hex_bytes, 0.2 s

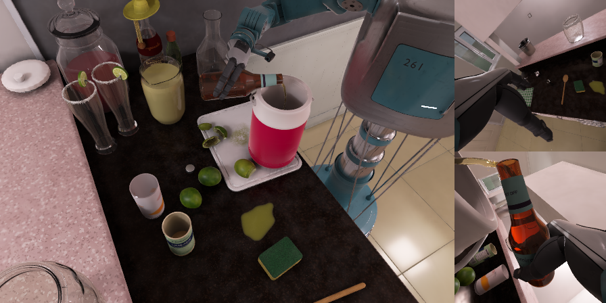R -6 535 561, -47 66 -59, -2 -67 -74, 47, tips 15 8 125, 21 67 125, 5 73 125. L 407 213 382, 0 100 0, 40 0 92, 96, tips 15 12 123, 21 -106 124, 4 -106 125. Camera 808, 1 81 58, 100 -2 0

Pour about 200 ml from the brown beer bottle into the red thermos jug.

7F58057FC7F27DB7E1ABB800800800800800800800800800800800800800800800000800800800800800800800800800
